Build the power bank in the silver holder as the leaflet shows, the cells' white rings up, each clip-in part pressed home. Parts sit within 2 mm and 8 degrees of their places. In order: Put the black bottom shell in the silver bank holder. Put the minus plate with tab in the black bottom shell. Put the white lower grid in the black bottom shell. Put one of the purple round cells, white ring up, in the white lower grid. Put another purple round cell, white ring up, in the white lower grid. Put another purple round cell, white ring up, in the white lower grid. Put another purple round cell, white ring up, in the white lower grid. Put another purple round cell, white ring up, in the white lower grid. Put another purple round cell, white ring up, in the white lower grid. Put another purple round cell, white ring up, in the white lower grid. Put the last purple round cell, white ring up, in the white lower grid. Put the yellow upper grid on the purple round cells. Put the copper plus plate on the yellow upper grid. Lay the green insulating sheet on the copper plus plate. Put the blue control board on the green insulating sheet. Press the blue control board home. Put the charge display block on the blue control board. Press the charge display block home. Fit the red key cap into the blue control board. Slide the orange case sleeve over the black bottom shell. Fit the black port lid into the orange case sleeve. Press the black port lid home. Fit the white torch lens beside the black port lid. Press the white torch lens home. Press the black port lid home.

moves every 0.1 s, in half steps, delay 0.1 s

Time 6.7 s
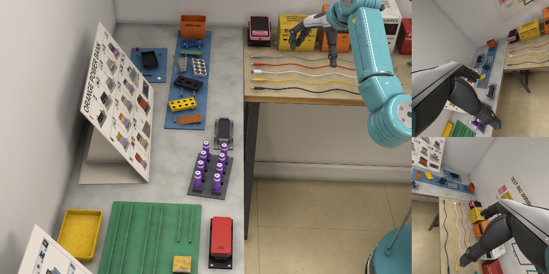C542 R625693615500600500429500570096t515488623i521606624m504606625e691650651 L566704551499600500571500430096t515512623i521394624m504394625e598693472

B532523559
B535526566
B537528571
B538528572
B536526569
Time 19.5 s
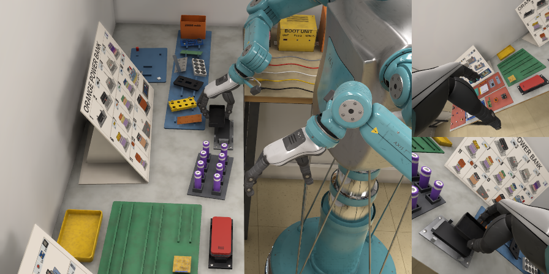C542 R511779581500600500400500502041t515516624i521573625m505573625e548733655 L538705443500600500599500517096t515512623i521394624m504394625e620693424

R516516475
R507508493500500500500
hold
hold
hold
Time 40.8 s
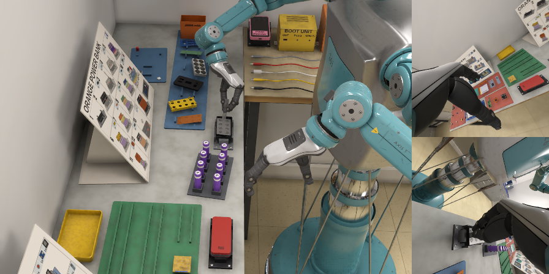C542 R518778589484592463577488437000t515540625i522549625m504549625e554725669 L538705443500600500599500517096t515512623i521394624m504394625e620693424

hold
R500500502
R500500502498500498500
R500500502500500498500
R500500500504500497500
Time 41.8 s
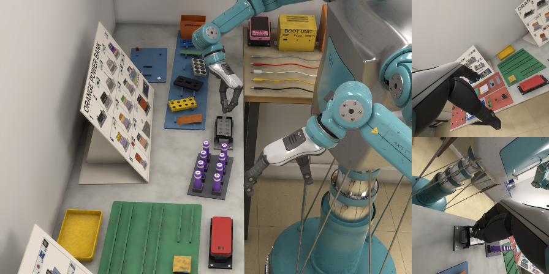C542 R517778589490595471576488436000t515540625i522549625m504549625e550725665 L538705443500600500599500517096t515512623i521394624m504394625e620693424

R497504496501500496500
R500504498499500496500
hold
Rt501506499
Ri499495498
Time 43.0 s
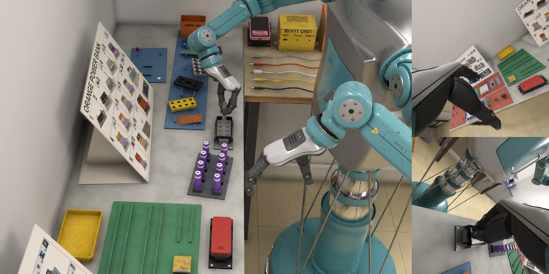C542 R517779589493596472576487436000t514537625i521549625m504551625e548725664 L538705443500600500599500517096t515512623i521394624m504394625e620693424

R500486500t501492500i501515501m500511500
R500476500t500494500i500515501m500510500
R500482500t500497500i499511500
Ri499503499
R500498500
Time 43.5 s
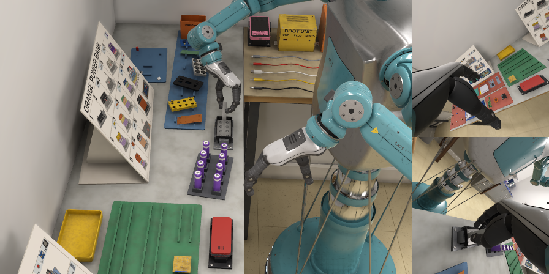C542 R517776589493596472576487436018t515530624i522565627m504563625e548724665 L538705443500600500599500517096t515512623i521394624m504394625e620693424

hold
R500500500
Rt500496501i500506501m500497497
Rt499483502i498520502m501485485
Rt500468501i496534500m501482468
Rt500463498i495535497m502485458
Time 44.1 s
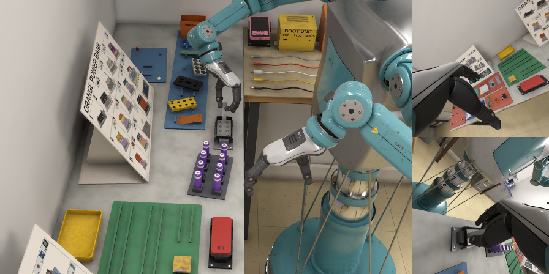C542 R517776589493596472576487436035t515516627i520581628m505549610e548724665 L538705443500600500599500517096t515512623i521394624m504394625e620693424

Rt501472496i496524496m501494468
hold
Rm500499494
Rm500500495
hold
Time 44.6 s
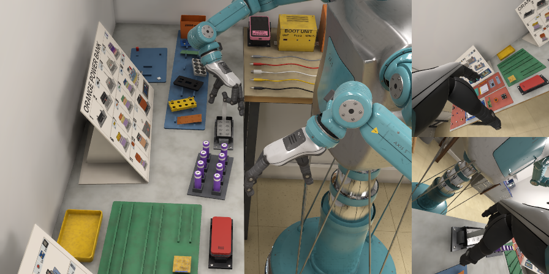C542 R517776589493596472576487436071t515488623i516606624m506543577e548724665 L538705443500600500599500517096t515512623i521394624m504394625e620693424

hold
hold
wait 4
R500480500
R500458502t500509502i500498501
R496438511500504500500t500514502i500492502
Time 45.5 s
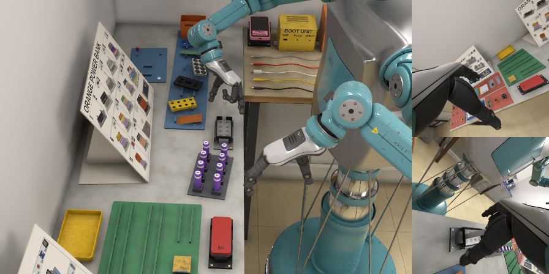C542 R517773589493596472576487436071t515488623i516605624m506543574e548723665 L538705443500600500599500517096t515512623i521394624m504394625e620693424

R493434523500512500500t500517501i500489501
R487460547500524500500t499513500i499488501
R482494566502532502500t499511500i499489500
R479514574502536502500t500512500i500488500
R479518574500538500500t500515500i500489500
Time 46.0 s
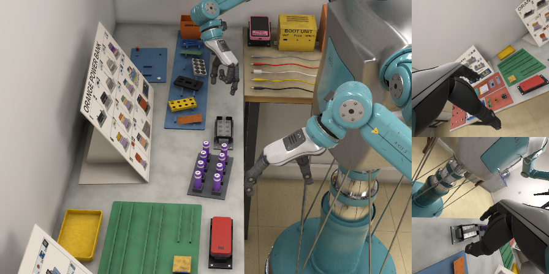C542 R514764600487596475562489423043t515509624i515589626m506543574e553716674 L538705443500600500599500517096t515512623i521394624m504394625e620693424

R479520574500538500500t500513500i500489500
R479520574502538502500t500509500i500488500
R479520572502538502500t500501500i500489500
R479520572502538502500t500501500i500494500
R477520574500538502500t500503499i500495499
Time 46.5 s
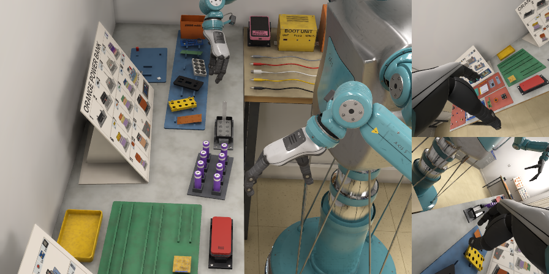C542 R507769622478596483528490405020t515522625i515571626m506543574e567706685 L538705443500600500599500517096t515512623i521394624m504394625e620693424

R477520574500538500500t502517496i502483496m500500498
R479520574502536500500t500501500i500497500m500500501
R479520572502536500500t501510498i501488498m500500499
R479520572502538500500t499492502i499508502m500500501
R477520572502538502500
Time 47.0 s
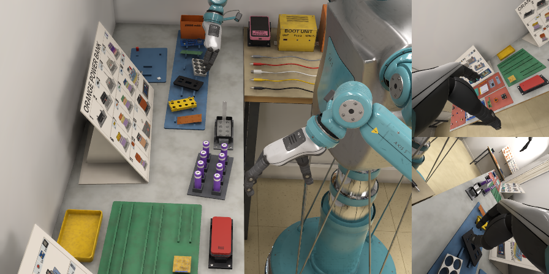C542 R501775642474596492494491401005t516531623i516561624m506543573e572700689 L538705443500600500599500517096t515512623i521394624m504394625e620693424

R478518570502536502500
R481518562502532500500
R486520543502522500500t500499500
R493522523502512500500
R497514509
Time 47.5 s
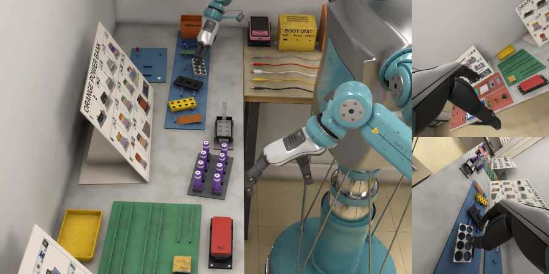C542 R497780656473596500470492405017t515524624i516569626m506543574e574699689 L538705443500600500599500517096t515512623i521394624m504394625e620693424

R498506502
hold
hold
R504516499
R506532501498502500500e495510497
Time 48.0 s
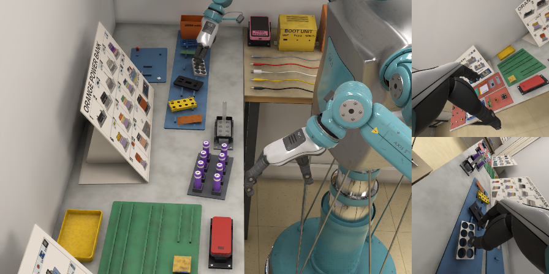C542 R497782656473596501470492405017t515524624i516569626m506543574e574700689 L538705443500600500599500517096t515512623i521394624m504394625e620693424

R502536502
R494526503t500503500i499496500
R496518501t500505500i500494500
R498508500t500505500i500494500
Rt500505500i500493500
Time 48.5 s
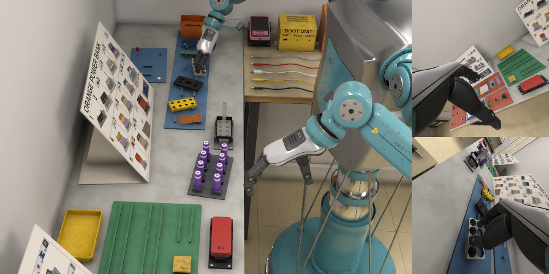C542 R496788656473596500469492405012t515528624i515565626m506543574e572704688 L538705443500600500599500517096t515512623i521394624m504394625e620693424

Rt500502500i500496499
Rt501507498i501491497m500500498
Rt501512496i502487495m500500497
Rt501514496i502487496
Rt501515496i502487496m500500497
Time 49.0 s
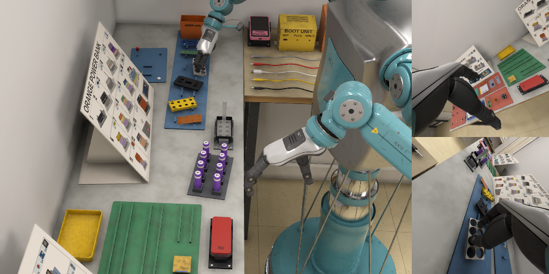C542 R496788656473596500469492405010t515528624i515562625m506544572e572704688 L538705443500600500599500517096t515512623i521394624m504394625e620693424

Rm500500497
R500498500m500500497
R500488500t501514496m500500497
R499474496
R502460484m500500497
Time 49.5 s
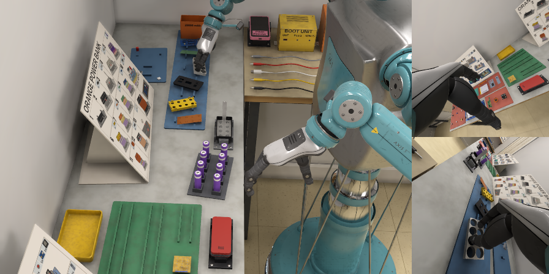C542 R496786656473596500469492405010t515529624i515562625m506544567e573702688 L538705443500600500599500517096t515512623i521394624m504394625e620693424

R507452467502502498500
R513454439501504494500m500500497
R517462414499504492500
R517466402498504490500
R519466400498506490500m500501498
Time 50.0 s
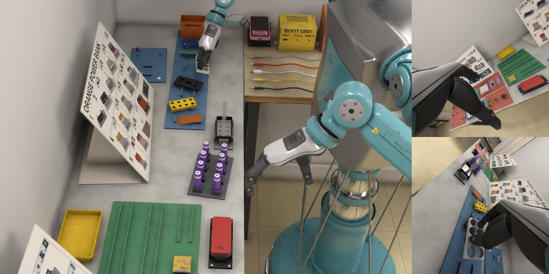C542 R500775639478598501466494406009t515529624i515562625m506544564e573697689 L538705443500600500599500517096t515512623i521394624m504394625e620693424

R519466400498506490500
R519466402499506492500
R519466402499506492500
R519466402498508490500
R519468400498508490500
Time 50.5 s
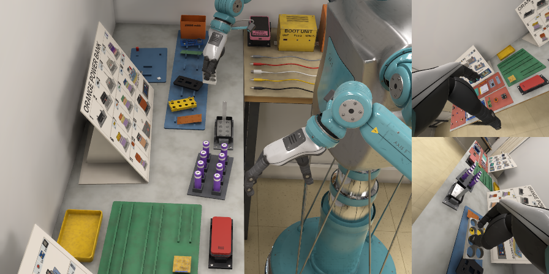C542 R506766612487599502461496408010t515529624i515562625m506545562e567704686 L538705443500600500599500517096t515512623i521394624m504394625e620693424

R519472400496506490500
R519480398497506492500
R519486398499506492500
R521494398498506490500e441554432
R521504400498506490500e444550426
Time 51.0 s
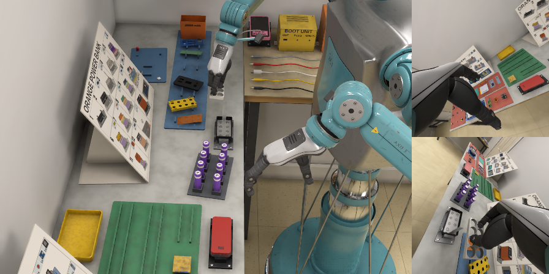C542 R511761585495600501456498410010t515529624i515562625m506545562e553719672 L538705443500600500599500517096t515512623i521394624m504394625e620693424

R517530410499506492500
R513556429497504494500
R509578456497502496500
R505582483
R504560510
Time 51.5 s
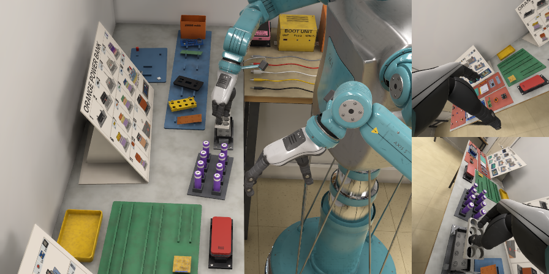C542 R514776569500600500452500412010t515529624i515562625m506545562e549731659 L538705443500600500599500517096t515512623i521394624m504394625e620693424

R502530524
R501510520
hold
hold
hold
R500502502501496496500
